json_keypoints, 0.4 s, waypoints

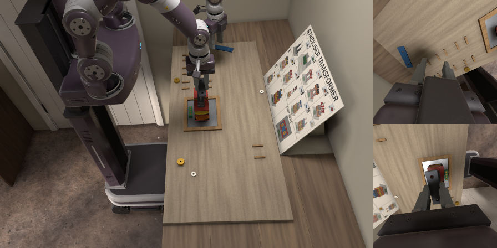R 392 -146 204, 0 -1 -100, -100 -6 0, 25. L 459 155 160, 0 -2 -100, -70 -72 1, 42. Base. Camera 411 -958 1007, -7 62 -78, 100 1 -9
{"right": {"points": [391.6, -145.0, 323.6, 414.2, -145.0, 203.6, 368.9, -147.8, 203.6]}, "left": {"points": [458.0, 157.3, 279.6, 436.8, 132.4, 159.9, 480.3, 177.3, 159.2]}, "base": [0.0, 0.0, 0.000]}

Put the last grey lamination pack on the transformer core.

{"right": {"points": [387.8, -103.4, 318.9, 397.5, -103.1, 198.9, 377.2, -103.1, 199.0]}, "left": {"points": [487.0, 260.6, 229.7, 473.4, 232.0, 109.8, 500.0, 288.5, 109.6]}, "base": [-0.1, 0.0, 0.000]}
